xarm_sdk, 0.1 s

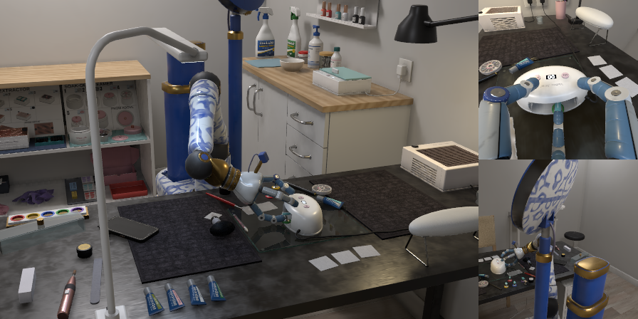R 604 -57 813, 42 80 -44, 67 -59 -45, 69, tips 0 -43 147, 37 21 146, -36 22 147. Base. Camera 1664 -792 1418, -82 46 -35, 49 87 0
arm.set_servo_cartesian([604.1, -57.0, 813.1, -134.1, -51.3, 9.7])
arm.set_gripper_position(413)
arm.move_thumb(0.0, -42.6, 146.7)
arm.move_index(36.9, 21.1, 146.4)
arm.move_middle(-36.5, 21.6, 146.8)
base.move(0.0, 0.0, 0.0)

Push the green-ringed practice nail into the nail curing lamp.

arm.set_servo_cartesian([606.7, -50.3, 812.8, -134.2, -51.4, 9.7])
arm.set_gripper_position(417)
arm.move_thumb(0.0, -42.8, 146.7)
arm.move_index(37.1, 21.1, 146.3)
arm.move_middle(-37.5, 21.9, 146.8)
